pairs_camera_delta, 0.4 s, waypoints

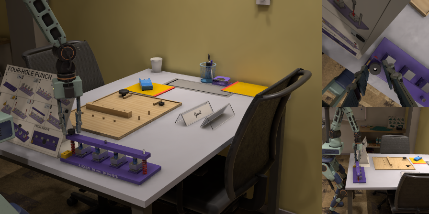R -322 74 1708, 2 94 34, 95 -12 29, 36. Base. Camera 762, -2 -94 -34

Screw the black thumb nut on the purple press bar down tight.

position x=+0 y=+0 z=-1 rotation rx=-1.2 ry=-43.6 rz=-15.3 | base forward=+0 left=+0 turn_left=+0.0
